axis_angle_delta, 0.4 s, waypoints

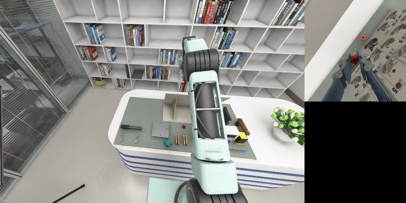R 742 -28 287, 20 -16 -97, -61 -79 0, 17. Base. Camera 1 144 787, 69 7 -72, 11 -99 0

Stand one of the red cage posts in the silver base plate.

position: -4.6 -3.5 10.5; rotation: 0.03 0.09 0.99 8.9; gripper: 0.8
base: 0.0 0.0 0.0
